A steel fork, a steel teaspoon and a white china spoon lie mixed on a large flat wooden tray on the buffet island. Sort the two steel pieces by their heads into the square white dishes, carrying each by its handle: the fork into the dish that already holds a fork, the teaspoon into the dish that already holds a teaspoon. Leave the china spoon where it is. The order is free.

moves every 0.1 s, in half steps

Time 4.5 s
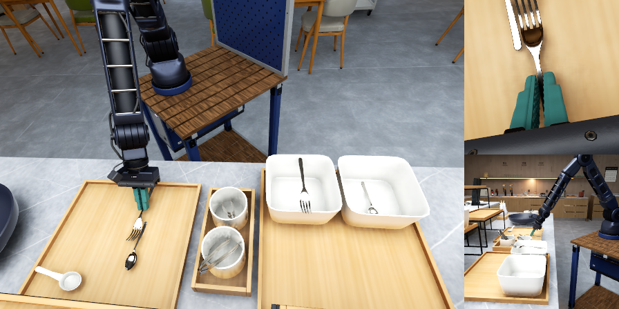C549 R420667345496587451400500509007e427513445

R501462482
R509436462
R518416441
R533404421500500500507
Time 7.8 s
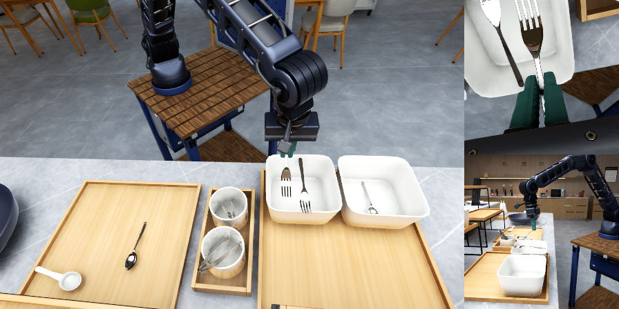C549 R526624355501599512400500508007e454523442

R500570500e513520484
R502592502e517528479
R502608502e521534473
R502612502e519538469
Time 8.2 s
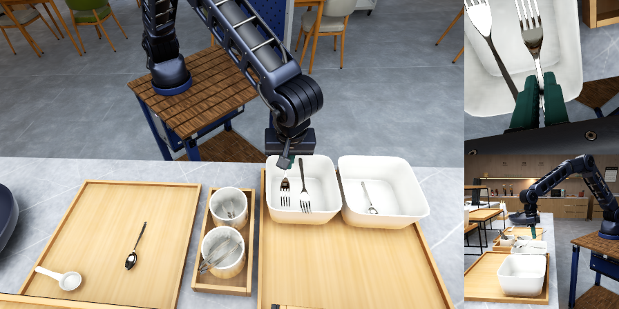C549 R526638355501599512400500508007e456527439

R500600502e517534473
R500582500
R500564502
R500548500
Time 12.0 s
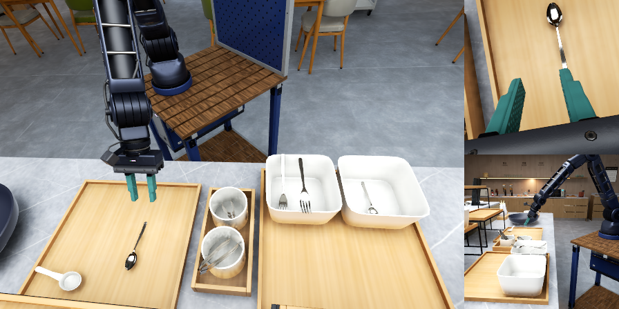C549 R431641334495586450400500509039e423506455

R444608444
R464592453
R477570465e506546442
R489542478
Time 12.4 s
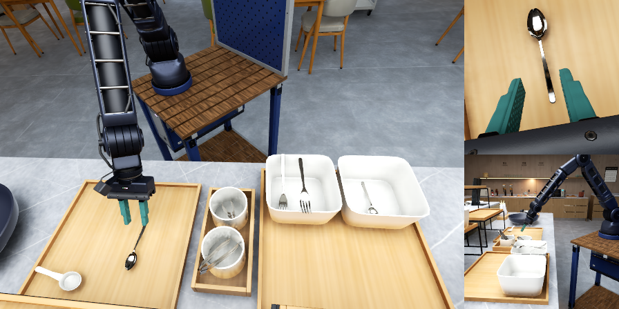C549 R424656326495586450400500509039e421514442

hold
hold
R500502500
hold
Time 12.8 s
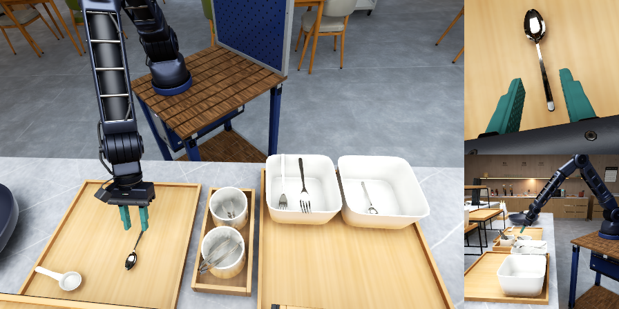C549 R423659325495586450400500509039e422516440

hold
R498514492500500500495
R497528482500500500490
R497540476
R497542476500498500487
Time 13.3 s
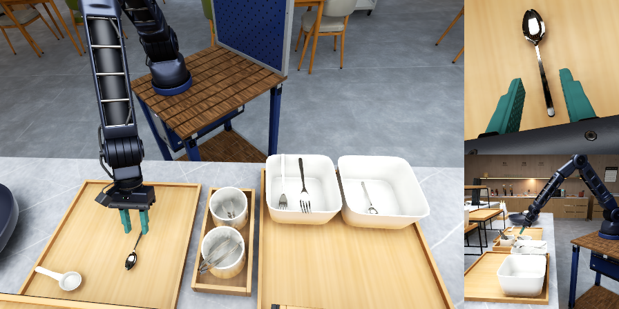C549 R423662323495586450400500509036e422519437

R497536478
R497530482
R500520488
R500512494
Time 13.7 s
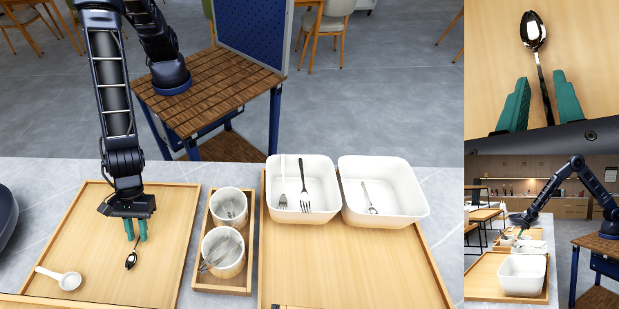C549 R422667320496586450400500508026e422522433

hold
R500500500500500500474
R500500500
hold
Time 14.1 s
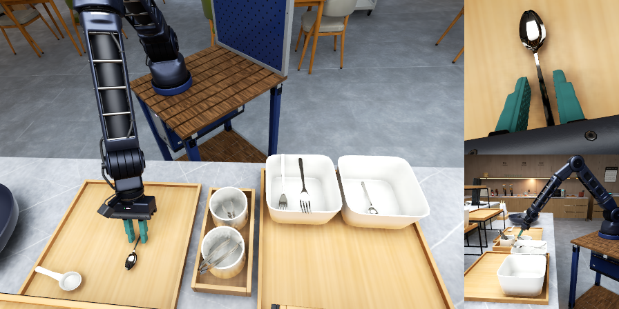C549 R422667320496586450400500508026e422523433

hold
hold
hold
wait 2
R500480500500500500508
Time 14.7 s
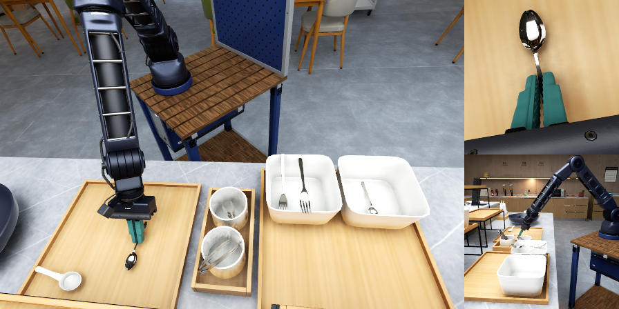C549 R422668320496586450400500508005e422523432

R504458500
R516426497
R532402497
R552386496e512452558
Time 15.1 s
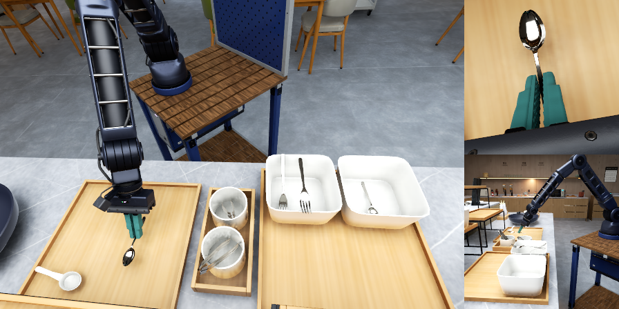C549 R425657320496586450400500508006e421519437

R574378499
R596384503
R612394508
R624408512500498500500
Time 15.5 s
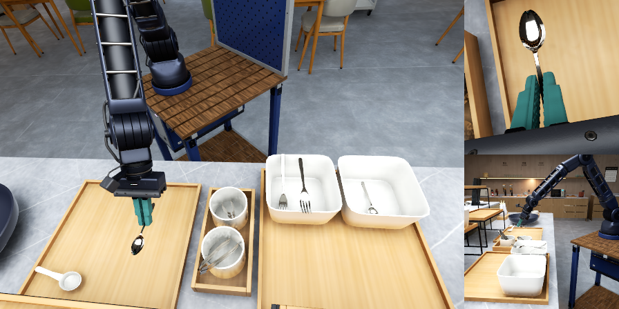C549 R439640320496586450400500508006e425512446

R635418515
R641430517500494502500
R647442519500494502500e563488534
R649452521500492502500e565494528
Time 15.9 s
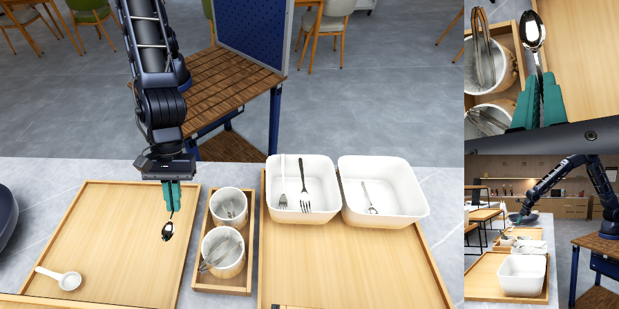C549 R460629323496586450400499506006e433509452

R653464523502492502500e565500522
R653474523502492502500e565506516
R655480523502492502500e564510510
R657486525502492500500e564514508
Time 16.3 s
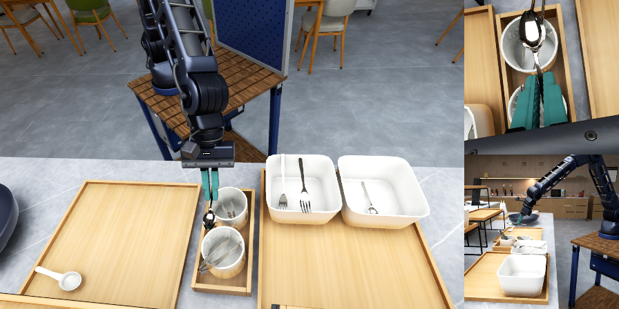C549 R483625326497587450400498502006e443509455

R657490525500492500500
R659492525500492500500
R659496525500490500500
R659498523502490500500
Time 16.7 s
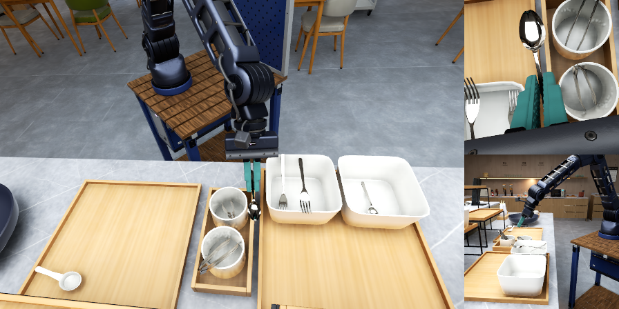C549 R507624330499587451400498497006e453512456

R657500525502490500500
R657498523502492500500e570536494
R657500525502492500500e574540493
R659498525502494498500e574542493
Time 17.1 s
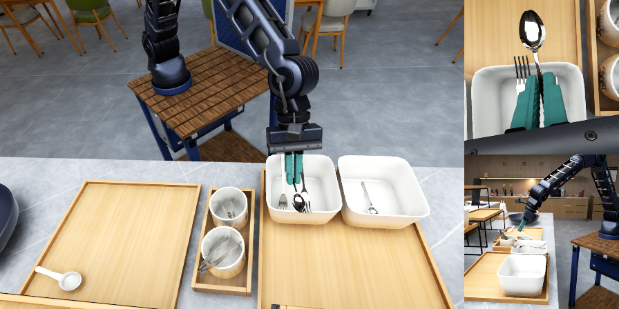C549 R530624334501588452400498493006e463517455

R657502525502494498500e572546490
R657504525504494496500e572552488
R657508525
R657512525506496496500
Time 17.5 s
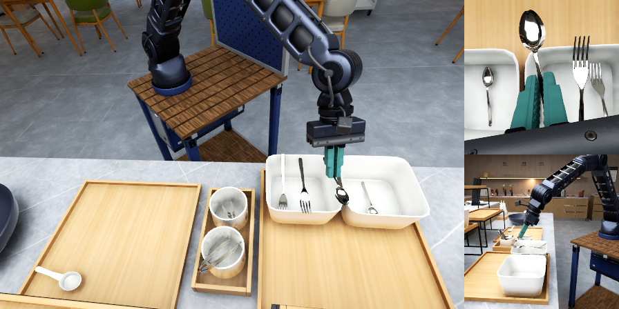C549 R554625338504589454400499490006e474525453

R657516525508498498500
R655522525514498500500
R653528525520500501500
R643532525524500501500
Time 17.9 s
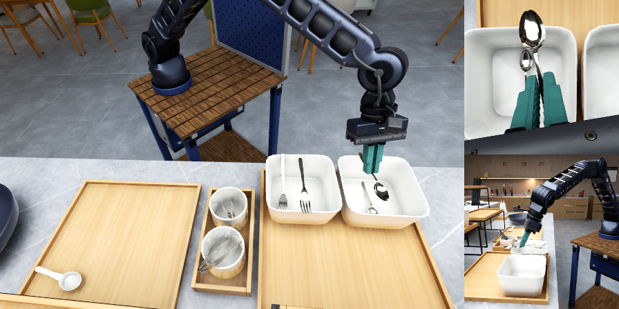C549 R577628342504592460401500490006e486537449

R629532524526500501500
R603526521522500501500
R577520515516500501500
R546512510510500502500
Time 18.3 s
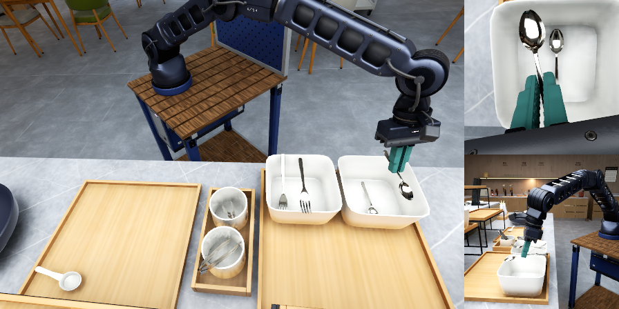C549 R593632345503596471401500490006e496555443

hold
hold
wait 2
R500500500
R500502500
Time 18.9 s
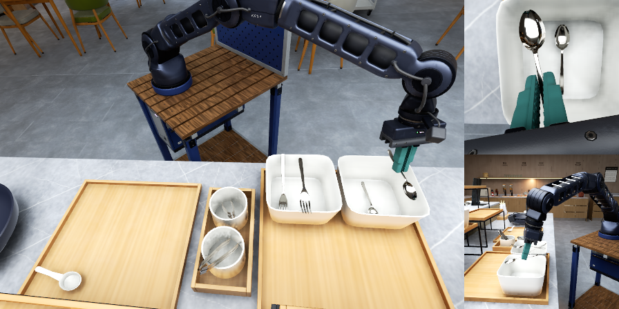C549 R595633345503596472401500490006e499559442

R500518500
R500538500
R500570500
R500594498e512526494
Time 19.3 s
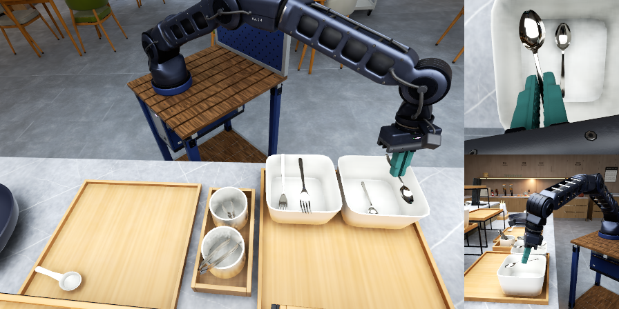C549 R595639345502596472401500490006e499560441

R498612498e516532493
R498614500
R498602500
R498586500
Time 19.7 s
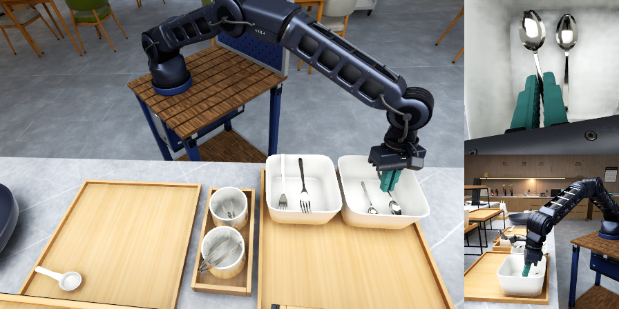C549 R595655345502596472401500490006e501566440

R500564500
R500550500
R500534500
R500520500500500500514
